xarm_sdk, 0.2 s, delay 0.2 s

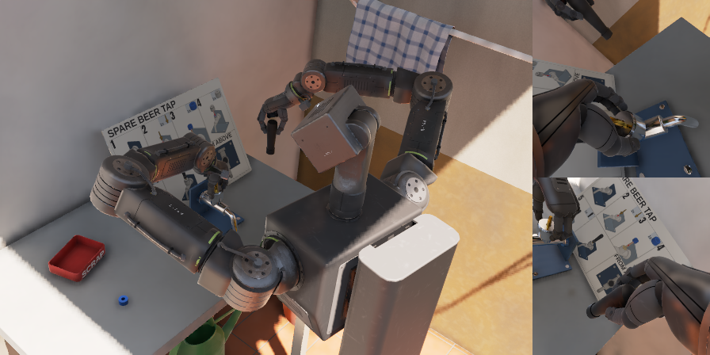R 533 -236 221, 0 0 -100, 79 61 0, 21, tips 14 23 104, 21 56 105, 5 55 105, -8 36 47, -18 35 43. L 502 -29 124, 0 2 -100, -45 89 2, 41, tips 13 -12 104, 20 -66 105, 5 -66 105, -8 -34 54, -18 -33 47. Base. Camera -521 727 1130, 59 -54 -60, -63 -77 6
right.set_servo_cartesian([533.5, -236.3, 220.6, 179.9, 0.0, 127.4])
right.set_gripper_position(217)
right.move_thumb(14.0, 22.5, 104.4)
right.move_index(20.6, 56.1, 105.2)
right.move_middle(5.0, 55.3, 105.3)
right.move_ring(-8.2, 35.6, 47.5)
right.move_little(-18.1, 34.7, 43.2)
left.set_servo_cartesian([501.7, -29.2, 123.9, 178.9, 0.8, -153.4])
left.set_gripper_position(433)
left.move_thumb(12.5, -12.3, 104.4)
left.move_index(20.2, -65.9, 105.3)
left.move_middle(5.1, -66.0, 105.4)
left.move_ring(-8.4, -33.9, 54.4)
left.move_little(-18.4, -33.1, 47.2)
base.move(0.0, 0.0, 0.0)

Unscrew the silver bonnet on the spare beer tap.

right.set_servo_cartesian([534.3, -235.6, 220.5, 179.9, 0.0, 127.4])
right.set_gripper_position(57)
right.move_thumb(15.0, 35.4, 101.1)
right.move_index(19.4, 50.0, 103.6)
right.move_middle(5.0, 49.2, 103.3)
right.move_ring(-8.3, 35.7, 47.7)
right.move_little(-17.9, 34.7, 43.2)
left.set_servo_cartesian([502.4, -28.0, 123.3, 180.2, -0.2, -189.9])
left.move_thumb(12.8, -12.2, 104.4)
left.move_index(20.2, -65.2, 105.3)
left.move_middle(5.1, -66.1, 105.4)
left.move_ring(-8.4, -34.0, 55.2)
left.move_little(-17.9, -33.1, 48.2)
base.move(0.0, 0.1, 0.0)
